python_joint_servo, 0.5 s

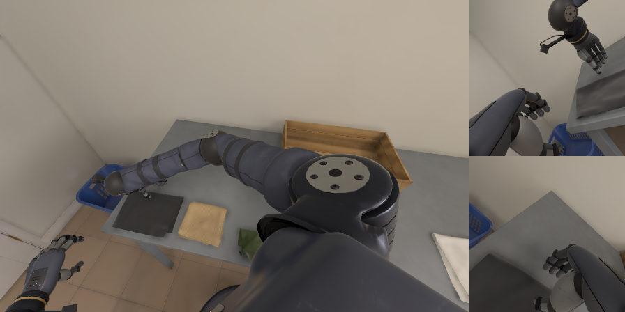R joints 63 16 -90 66 36 -89 118, 613 -151 68, -1 2 -100, 51 -86 -2, 45, tips 15 17 124, 21 77 125, 4 78 125, -13 77 122, -28 79 109. L joints 45 50 -84 95 -56 -14 118, 564 126 103, 44 -35 -83, -66 50 -56, 54, tips 15 -12 124, 21 -81 125, 4 -82 125, -12 -82 122, -28 -84 110. Torso joints 806. Base. Head -50 48. Camera 101 -60 715, 43 -51 -74, -77 -64 0
right.servo_j([1.107, 0.284, -1.574, 1.159, 0.637, -1.551, 2.058])
right.gripper.move(0.045)
right.move_thumb(0.015, 0.017, 0.124)
right.move_index(0.021, 0.077, 0.125)
right.move_middle(0.004, 0.078, 0.125)
right.move_ring(-0.013, 0.077, 0.122)
right.move_little(-0.028, 0.079, 0.109)
left.servo_j([0.788, 0.868, -1.470, 1.662, -0.973, -0.246, 2.061])
left.gripper.move(0.054)
left.move_thumb(0.015, -0.012, 0.124)
left.move_index(0.021, -0.081, 0.125)
left.move_middle(0.004, -0.082, 0.125)
left.move_ring(-0.012, -0.082, 0.122)
left.move_little(-0.028, -0.084, 0.110)
torso.move(0.806)
base.move(0.000, 0.000, 0.000)
head.move(-0.872, 0.837)

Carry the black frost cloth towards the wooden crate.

right.servo_j([1.052, 0.262, -1.558, 1.036, 0.635, -1.436, 2.011])
right.gripper.move(0.039)
right.move_thumb(0.015, 0.019, 0.124)
right.move_index(0.021, 0.075, 0.125)
right.move_middle(0.004, 0.075, 0.125)
right.move_ring(-0.013, 0.075, 0.122)
right.move_little(-0.028, 0.077, 0.109)
left.servo_j([0.788, 0.868, -1.470, 1.662, -0.974, -0.246, 2.062])
left.move_thumb(0.015, -0.013, 0.124)
left.move_ring(-0.012, -0.081, 0.122)
left.move_little(-0.028, -0.083, 0.110)
